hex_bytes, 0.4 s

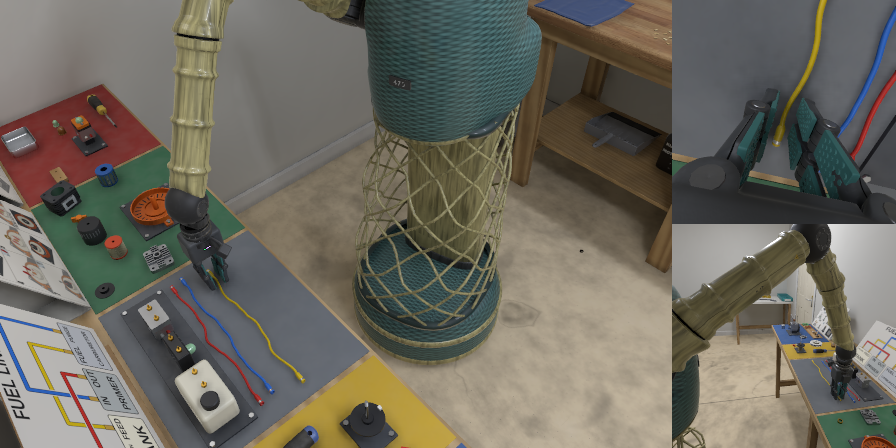R -362 1020 857, 1 100 0, -78 1 -62, 22. Camera 1039, -5 71 70, 100 8 0

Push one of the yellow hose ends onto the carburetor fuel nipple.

809809808800800800FFA
